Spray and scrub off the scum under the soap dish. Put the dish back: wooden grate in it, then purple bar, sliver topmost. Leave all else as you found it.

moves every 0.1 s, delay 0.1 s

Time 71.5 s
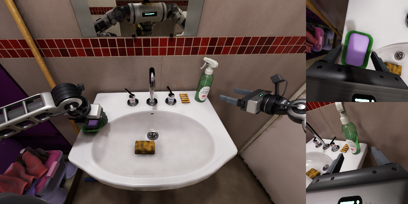C543 R582584352452534581586500551084e612574236 L437607332492593537600507504089e384561268 E517542

hold
hold
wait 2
L501496501
L502492503500501500500
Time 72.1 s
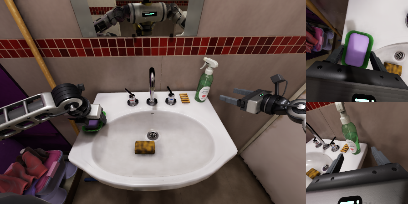C543 R582584352452534581586500551084e612574236 L437606332492593537600507504079e385561268 E517542

L503487509500506500500
L505485517500513500500
L507486527501522500500
L509490534501529500500
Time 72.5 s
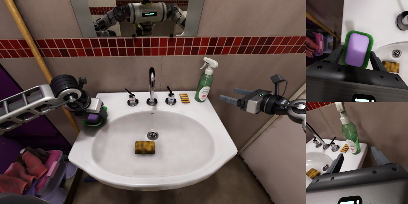C543 R582584352452534581586500551084e612574236 L440600341501592538598507480079e386560272 E517542

L510493537500533500500
L510495537500535500500
L510498535501535499500
L510501532501535499500
